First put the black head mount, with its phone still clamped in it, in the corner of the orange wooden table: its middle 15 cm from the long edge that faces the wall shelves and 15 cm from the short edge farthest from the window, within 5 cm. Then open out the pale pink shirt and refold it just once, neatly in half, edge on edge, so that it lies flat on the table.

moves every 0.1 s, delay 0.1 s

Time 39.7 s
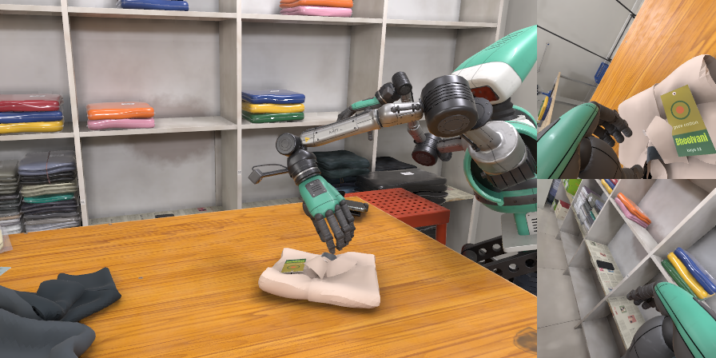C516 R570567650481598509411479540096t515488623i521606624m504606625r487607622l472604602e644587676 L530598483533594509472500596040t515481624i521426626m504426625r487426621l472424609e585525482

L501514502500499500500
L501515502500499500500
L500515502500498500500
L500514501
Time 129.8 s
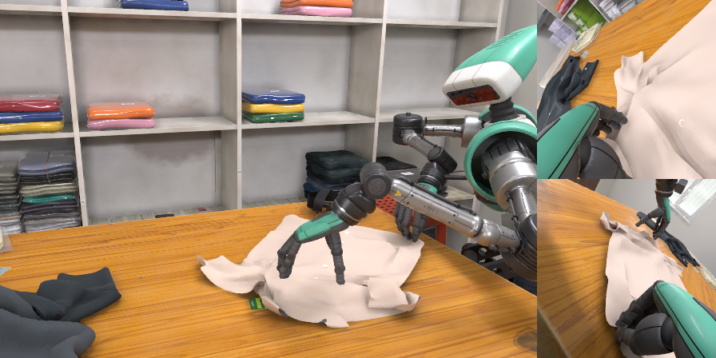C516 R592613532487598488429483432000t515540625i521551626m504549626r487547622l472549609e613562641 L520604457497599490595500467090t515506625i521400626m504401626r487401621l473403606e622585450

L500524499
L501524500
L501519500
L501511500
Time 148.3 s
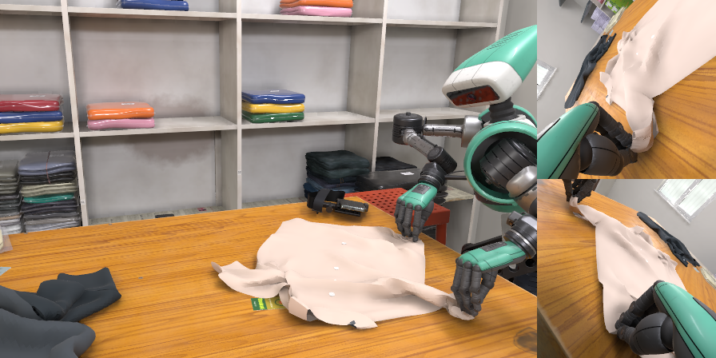C516 R592613532487598488429483432000t515544624i521551626m504544624r487547622l472549609e613562641 L591611445482596480598516490000t514460625i521448626m505451625r487453622l472451609e687606487

hold
L508493505504500496500
L515484512508499492500
L518479516509499490500
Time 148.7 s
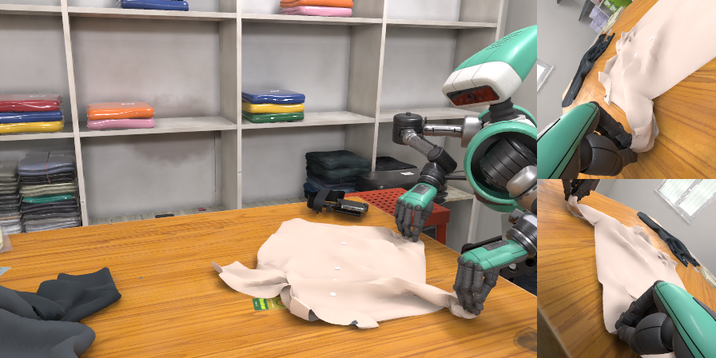C516 R592613532487598488429483432000t515544624i521551626m504544624r487547622l472549609e613562640 L593610446485597483599513490000t514460625i521448626m505451625r487453622l472451609e687605486

L518481517510499490500t507454472
L519486518510498490500
L519493519511497489500
L518500520511497490500
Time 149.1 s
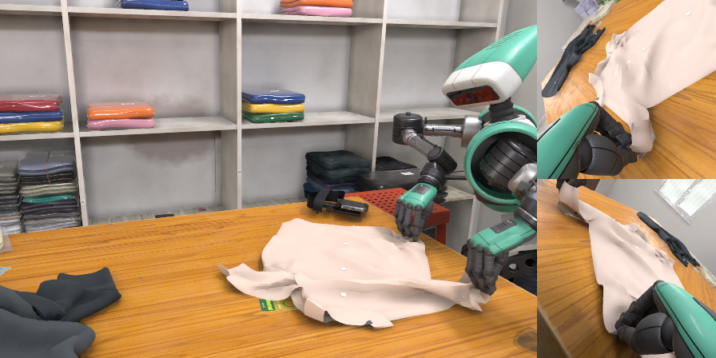C516 R592613532487598488429483432000t515544624i521551626m504544624r487547622l472549609e613562641 L601603454500600496600500494000t514460625i522448626m505451625r487453622l472451609e690598481

L516505520511498490500
L514510519509498491500
L512512516507498493500
L509514510505499496500
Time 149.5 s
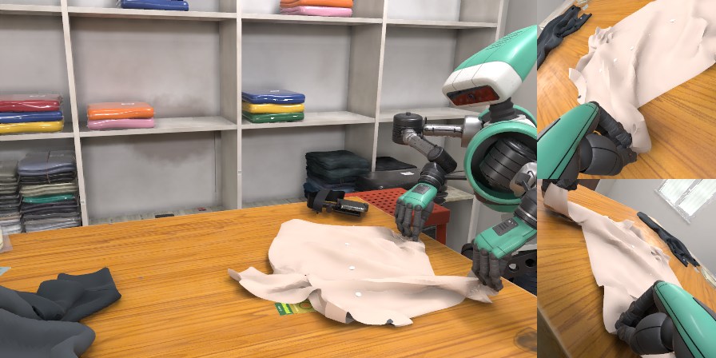C516 R592613532487598488429483432000t515544624i521551626m504544624r487547622l472549609e613562641 L608606462513599510599487496000t514459625i522448626m505450625r487453622l472451609e693594482

L506514506e501510512
L503510502
L501504501
hold
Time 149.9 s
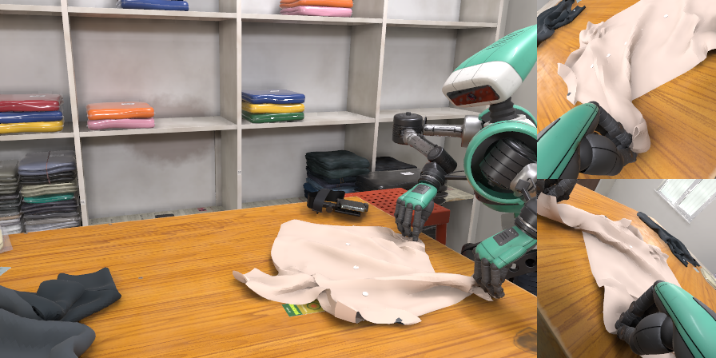C516 R592613532487598488429483432000t515544624i521551626m504544624r487547622l472549609e613562640 L610611464515598513599485496000t514459625i522448626m505450625r487453622l472451609e694597487

hold
hold
hold
hold
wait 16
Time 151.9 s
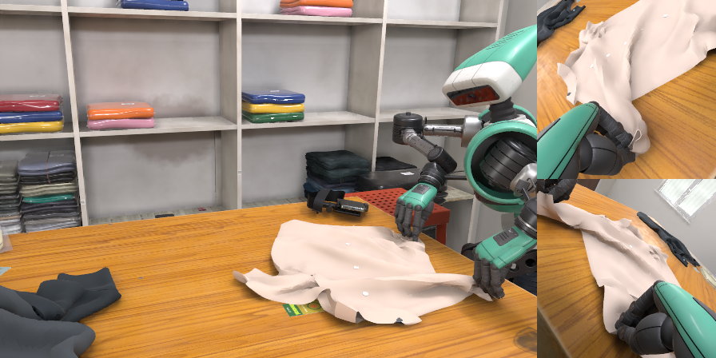C516 R592613532487598488429483432000t515544624i521551626m504544624r487547622l472549609e613562640 L610611464515598513599485496000t512458624i522449626m505448626r487453622l472451609e694597487

hold
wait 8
Lt510456473
hold
hold
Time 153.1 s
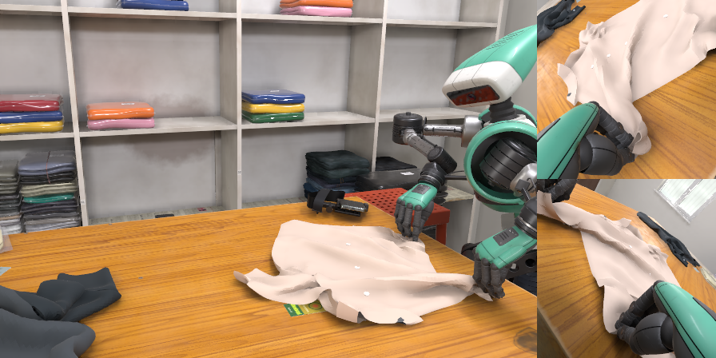C516 R592613532487598488429483432000t515544624i521551626m504544624r487547622l472549609e613562640 L610611464515598513599485496000t511458624i522449626m505448626r487453622l472451609e694597487

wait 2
Lt509461478i497522489m500512494r500498500l499498500
Lt506482491i499502498m500499497r499488501l498491501
Lt504511499i499486500m500485499r498476502l499480501
Lt505521501i499479500r500475501l501479500
Lt504525501i499480499m501483500r501484499
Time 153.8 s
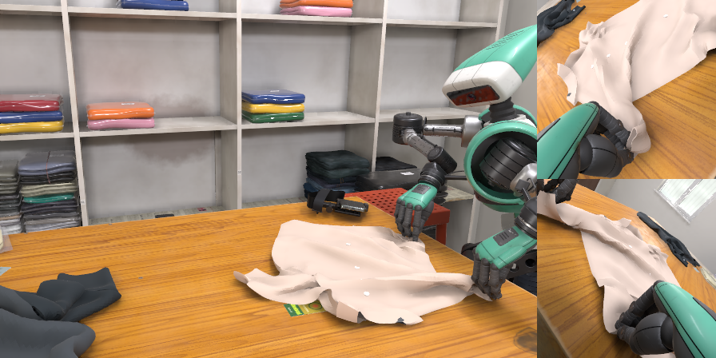C516 R592613532487598488429483432000t515544624i521551626m504544624r487547622l472549609e613562640 L611611464515598513599485496005t513460623i521442626m504439625r486436623l471437610e694597487

L500500500t501515500i500489499m500490500r502495498l501492499
Lt500504500i500497500m500495501
hold
L500490500499500500500i500501500
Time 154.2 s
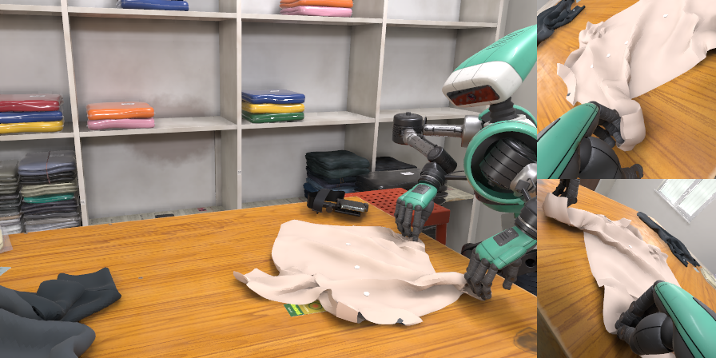C516 R592613532487598488429483432000t515544624i521551626m504544624r487547622l472549609e613562640 L611611464515598513599485496038t515480624i521427625m504427625r488427622l472426609e694597487

L501474500496502500500
L495461499494504500500
L483458498494504501500m500501499
L469465497495503502500
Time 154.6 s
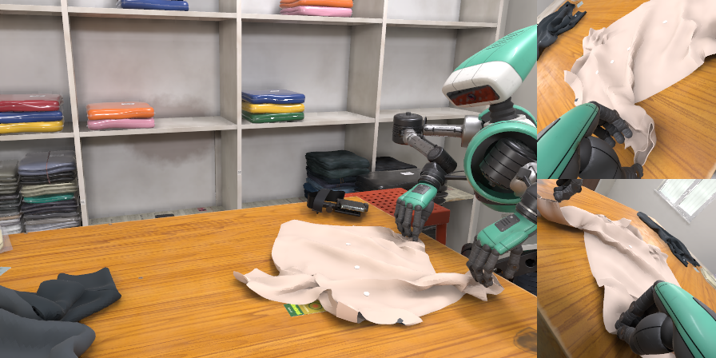C516 R592613532487598488429483432000t515544624i521551626m504544624r487547622l472549609e613562640 L610602464515599508599485495037t515479624i521428625m504427626r488427622l472425609e693593482

L457475495495503502500
L450482494495502502500
L447485494496502502500
L447487495496502502500e453491463
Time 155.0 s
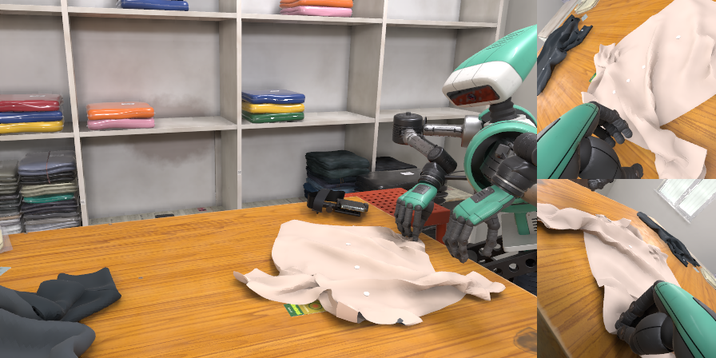C516 R592613532487598488429483432000t515544624i521551626m504544624r487547622l472549609e613562640 L592590462513599499599487491036t515479624i521428625m504428625r488427622l472425609e678582460

L447488494495502503500e451493469
Re500501500 L446492494496501503500t500505500i500494500m500494500r500495500l500494500e449497475
L446495493496501503500t500511500i500489500m500488500r500489500l501490500e451497481
L447500492497502504500t500511500i500489500m500489500r500489500l501492500
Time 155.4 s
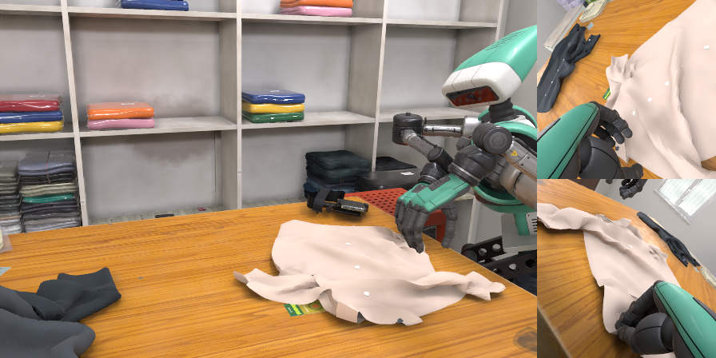C516 R592613532487598488429483432000t515544624i521551626m504544624r487547622l472549609e613562640 L570586460510599494599489490042t515481625i521424625m504425625r488424622l472422609e657580449

L447504491497502504500m500493500l501496500
L447507491498502504500l500497500
L447508492498502504500l499497500
L448510491498502504500e463495497
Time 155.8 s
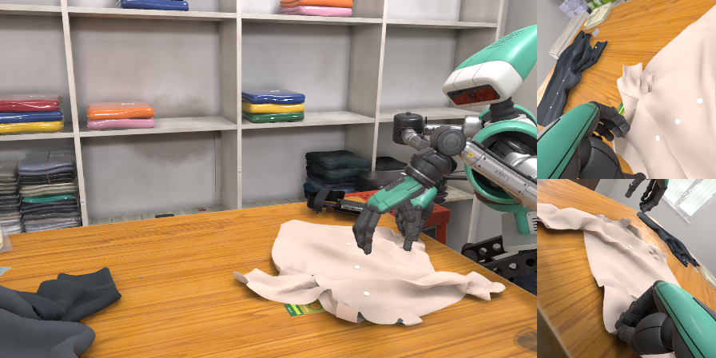C516 R592613532487598488429483432000t515544624i521551626m504544624r487547622l472549609e613562641 L549587457506599491599493487060t515490625i521416625m504416625r488415622l473414609e641576446

L448510491498502504500e463496499
L453509492
L462506493498501503500
L475504495
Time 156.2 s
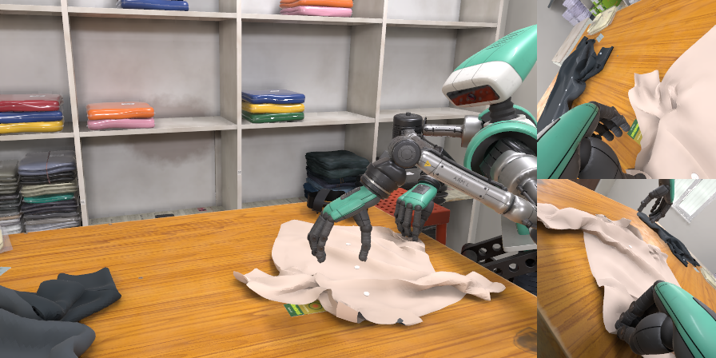C516 R592613532487598488429483432000t515544624i521551626m504544624r487547622l472549609e613562641 L529591454502599490599496485060t515491624i521415625m504416625r488415622l472413609e627573446

L488502497
hold
L501500500500500501500
hold
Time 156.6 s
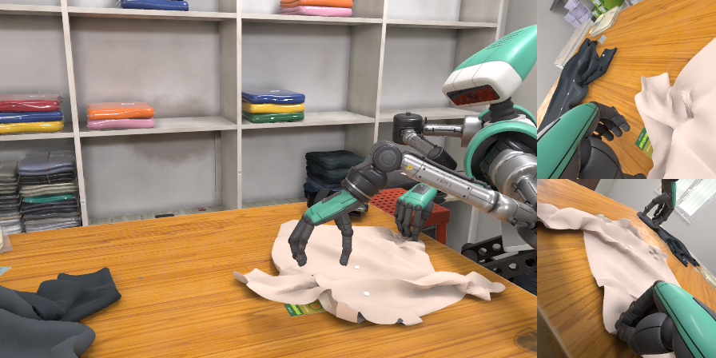C516 R592613532487598488429483432000t515544624i521551626m504544624r487547622l472549609e613562640 L524592454500599489599498484060t515491624i521415625m504416625r488415622l472413609e626572446

L500504503500498501500t500506500i500495500m500494500r500494500l501497500
L498510508501495500500t500511500i500489500m500489500r500489500l500493498
L497516513502493500500t500515500i500488500m500485500r500486500l500490496
L497517515502493500500i500490500m500490500l499490496
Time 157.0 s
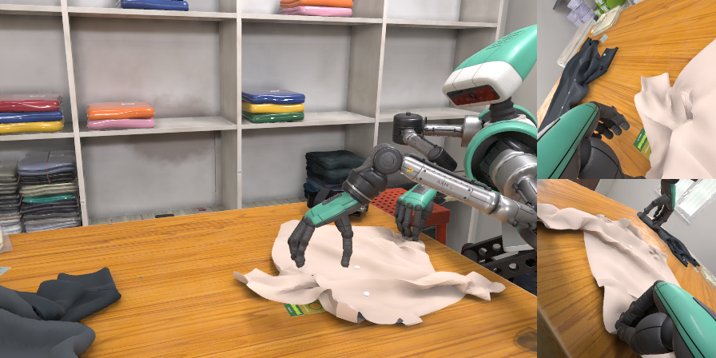C516 R592613532487598488429483432000t515544624i521551626m504544624r487547622l472549609e613562641 L524594455500599489599499487071t515496625i521410625m504410625r488409622l473409609e626572446

L497518515502492500500
L497517515502492500500l500497499
L497517513501493500500
L498518511501493500500
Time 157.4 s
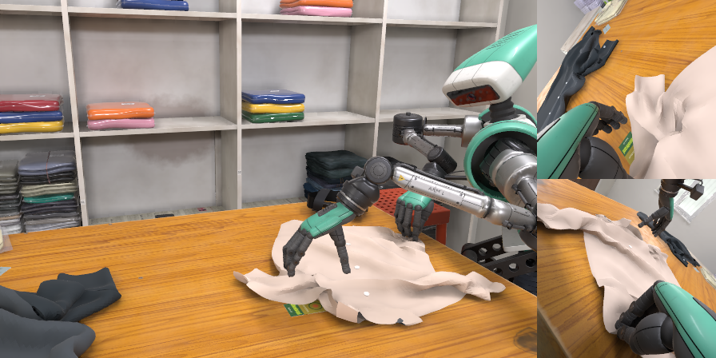C516 R592613532487598488429483432000t515544624i521551626m504544624r487547622l472549609e613562641 L522601461501600493600499498092t515507625i521400625m504400625r488400622l472400604e626573446

L499518508501495500500
L499516506
L500515503
L501514501
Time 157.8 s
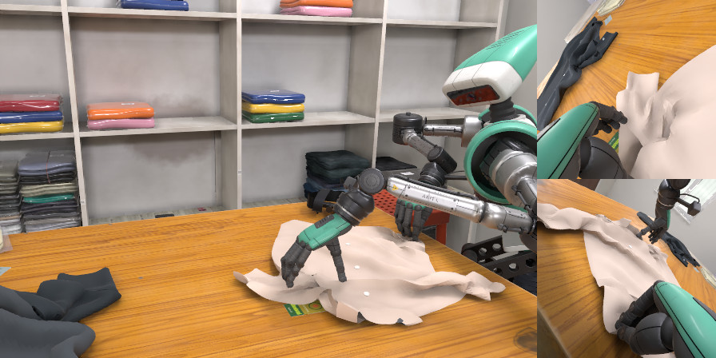C516 R592613532487598488429483432000t515544624i521551626m504544624r487547622l472549609e613562640 L522609465502600494600498505092t515507625i521400625m504400625r488400622l472400604e626573446

L501514500
L500515500
L500512500
hold
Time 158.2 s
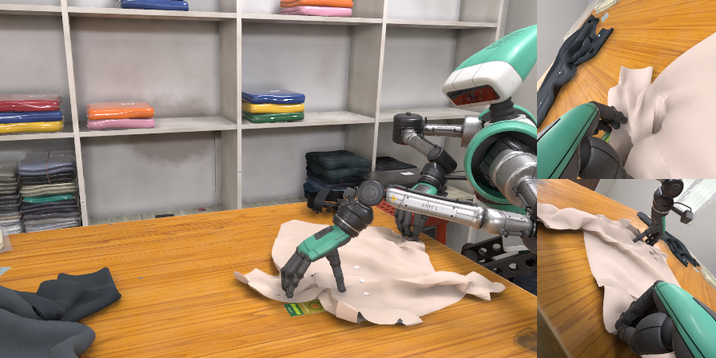C516 R592613532487598488429482432000t515544624i521551626m504544624r487547622l472549609e613562640 L522614465501600494600499505091t515507625i520401625m504401625r488400622l472400604e627573446

L501507499i501499500
Lm501499501
hold
Lt500502500i501497500m501497501r500497500l500498499
L498506501500503498500t500508497i501491497m501490499r500491499l500494496
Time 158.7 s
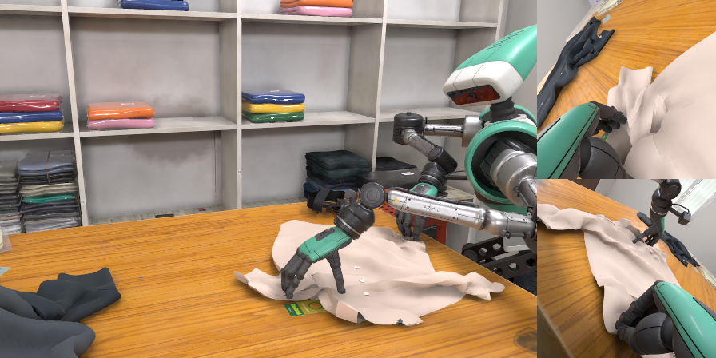C516 R592613532487598488429482432000t515544624i521551626m504544624r487547622l472549609e613562641 L522614465500600494600501505092t515507625i521400625m504400625r488400622l472400604e627574446

L495506504500506498500t500516492i501484493m501482495r500487496l500492495
L493505505501508498500t501521489i501482490m501478490r500486493l500489492
L493504506501509498500t501524484i501475482m501477484r500487491l499486489
L493503506500509498500t499513491i501477480m500481484l499489491
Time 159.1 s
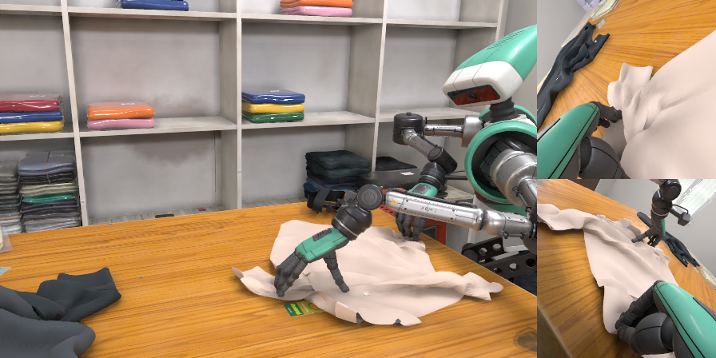C516 R592613532487598488429483432000t515544624i521551626m504544624r487547622l472549609e613562641 L520615467500600494600500498096t515522618i521388621m505383621r488387618l473392600e626574446

L493501506500509499500t499503497m499496495r500492494
L493501506500509499500t500500499i500502500m499505503l499495495
L493503506500509500500t501496502i499505504m499503502r500498499l499498498
L493504506500509500500t501488507i499511508m500504501r500501501
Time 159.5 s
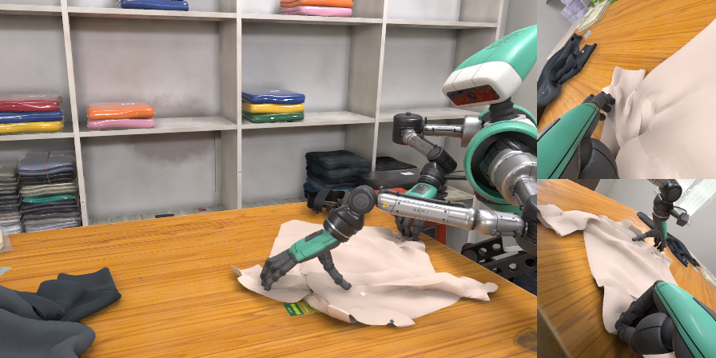C516 R592613532487598488429483432000t515544624i521551626m504544624r487547622l472549609e613562641 L517616470501600494599498484096t515534609i522369606m504372611r488375609l471380590e622572447

L494505505500508500500t501478512i499512507m500506501l500501501
L493505505500508500500t500476511i500512506m500507502
L493506506501509500500i500509505
L493508505501509500500t501484507m500502501r500501501
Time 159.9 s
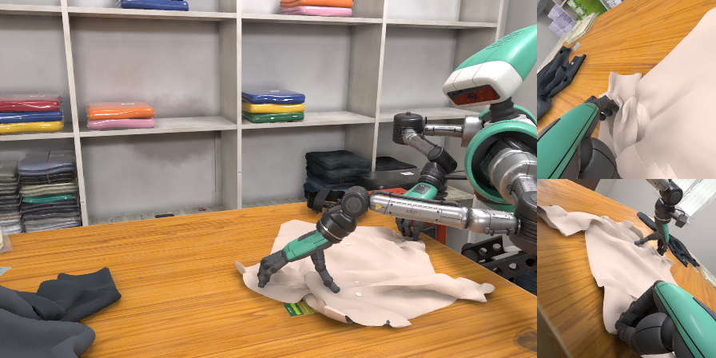C516 R592613532487598488429482432000t515544624i521551626m504544624r487547622l472549609e613562640 L514616472500600494596499473096t514521616i520381613m504378612r488377611l471381590e618571448

R499501499500500500500 L493508505500509500500t501488505i501503502l500501501
L493508505500509500500t501493504i501500501m500500501r500502502
L492507505501509500500t501496502i501499500m500499501r500502502l501502502
L493507505501509500500t501499500i502498500m500499501r500503502l501502502
